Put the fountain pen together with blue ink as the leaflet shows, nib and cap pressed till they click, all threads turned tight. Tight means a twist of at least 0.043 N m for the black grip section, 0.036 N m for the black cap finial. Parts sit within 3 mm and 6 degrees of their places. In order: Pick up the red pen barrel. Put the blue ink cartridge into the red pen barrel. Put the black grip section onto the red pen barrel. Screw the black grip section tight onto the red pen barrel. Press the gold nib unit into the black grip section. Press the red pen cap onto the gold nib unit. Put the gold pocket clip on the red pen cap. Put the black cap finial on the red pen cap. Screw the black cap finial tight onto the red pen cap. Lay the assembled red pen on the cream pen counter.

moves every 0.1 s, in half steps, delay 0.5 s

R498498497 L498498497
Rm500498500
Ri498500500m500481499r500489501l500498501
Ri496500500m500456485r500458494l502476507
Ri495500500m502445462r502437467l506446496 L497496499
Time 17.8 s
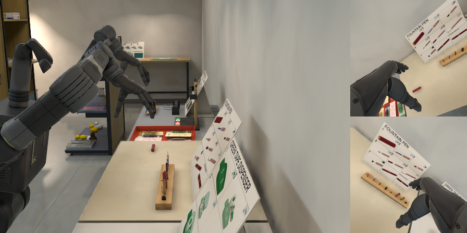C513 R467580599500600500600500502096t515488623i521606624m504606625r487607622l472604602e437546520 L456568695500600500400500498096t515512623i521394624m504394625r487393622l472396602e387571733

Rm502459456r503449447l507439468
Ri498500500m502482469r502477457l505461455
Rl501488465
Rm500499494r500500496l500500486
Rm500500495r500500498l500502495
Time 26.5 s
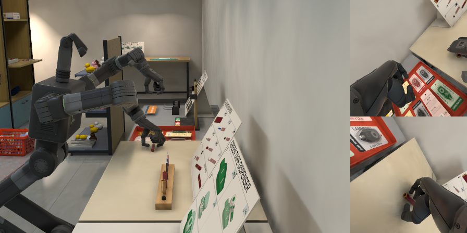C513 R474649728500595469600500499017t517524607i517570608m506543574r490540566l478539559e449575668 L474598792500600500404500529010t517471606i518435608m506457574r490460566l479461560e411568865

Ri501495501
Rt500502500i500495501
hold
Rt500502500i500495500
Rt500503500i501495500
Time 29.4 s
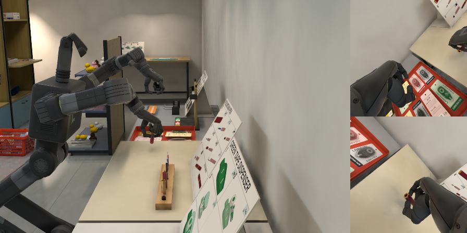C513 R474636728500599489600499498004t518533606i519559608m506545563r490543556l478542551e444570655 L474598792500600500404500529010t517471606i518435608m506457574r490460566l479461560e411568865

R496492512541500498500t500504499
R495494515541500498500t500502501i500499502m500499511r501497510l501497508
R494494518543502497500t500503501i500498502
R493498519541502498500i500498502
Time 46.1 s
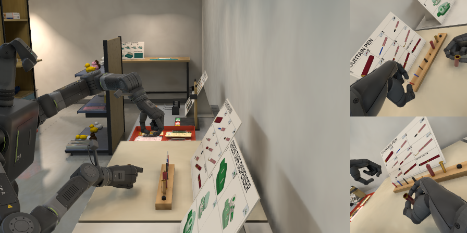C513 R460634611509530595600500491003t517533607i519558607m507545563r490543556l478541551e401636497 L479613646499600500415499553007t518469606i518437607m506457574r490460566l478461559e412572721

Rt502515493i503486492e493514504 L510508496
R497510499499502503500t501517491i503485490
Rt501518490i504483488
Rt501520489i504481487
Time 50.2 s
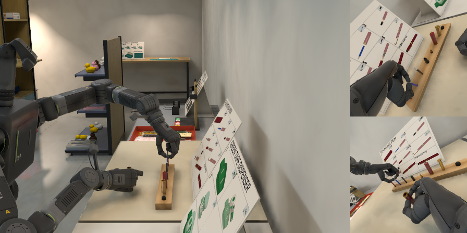C513 R460636611509530595600499491002t518534605i518559607m507545563r490543556l478541551e398640498 L493632640500600500419500559000t517464606i519448608m506456566r490458559l479460554e422579713

L482458483499508498500t501496498
L472446473499512498500
L464440464499514498500e499472491
Re495508503 L458444458499516498500e499470491
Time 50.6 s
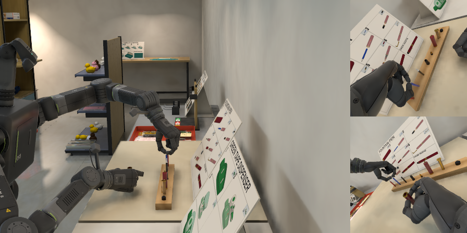C513 R461636611508529595600503491002t518534606i518559607m507545563r490543556l478541551e399639498 L492628640500600500420500561000t517464606i519448608m506456566r490458559l479460554e422578713

L452452452499518498500
L446466446499520498500
L440478441499520498500
L436492438499520498500
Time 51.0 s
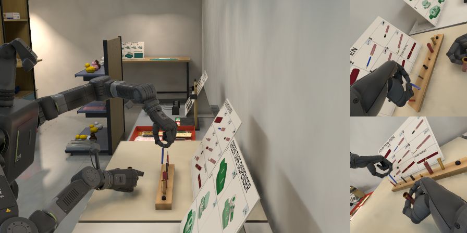C513 R461636611508529595600503491002t518534606i518559607m507545563r490543556l478541551e399639498 L489620636501600500425501566000t517463606i519448608m506456566r490458559l479460554e421576713

L434502435498520497500
L435504436498520497500e512492481
L440504441497518499500e511490479
L447502448497516499500e511490479
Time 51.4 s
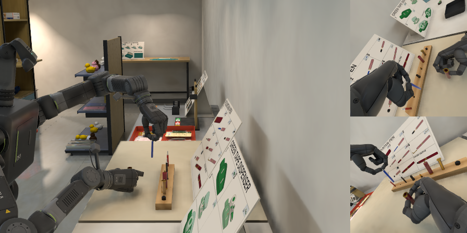C513 R461636611508529595600502491002t518534606i518559607m507545563r490543556l478541551e399640498 L479611626503600499433503575000t517463606i519448608m506456566r490458559l479460554e421571711

L466502467
hold
L500498500500500500500
hold
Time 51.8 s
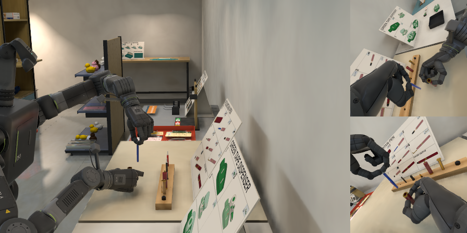C513 R461636611508529595600502491002t518534606i518559607m507545563r490543556l478541551e399640498 L468612615505600498443505582000t517463606i519448608m506456566r490458559l479460554e423570708

hold
L499500498494500499500
L499502498489500497500
Rt500519491i505479484
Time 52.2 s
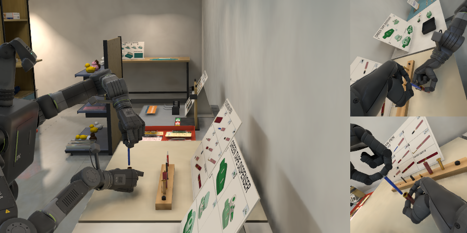C513 R461636610508529595600502491002t518534606i518559607m507545563r490543556l478541551e398640498 L461612608505600496449506586000t517463606i519448608m506456566r490458559l479460554e424568705

hold
hold
hold
L498500501498500501500
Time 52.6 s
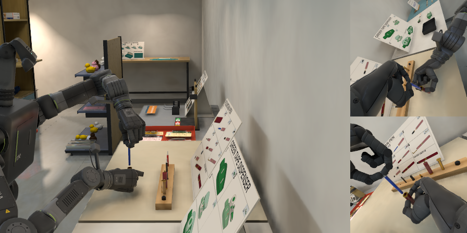C513 R461636610508529595600502491002t518534606i518559607m507545563r490543556l478541551e398640498 L461612607505600495449507586000t517463606i519448608m506456566r490458559l479460554e424568706

L498502501
L498506501498500501500
L498510501
L498514501
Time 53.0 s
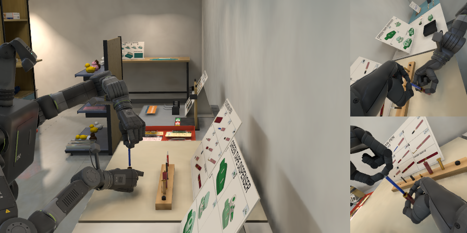C513 R461636610508529595600503491002t518534606i519558607m507545563r490543556l478541551e398640498 L462612607506599491449510585000t517463606i519448608m506456566r490458559l479460554e424570707

L500514500
L499508498
hold
hold
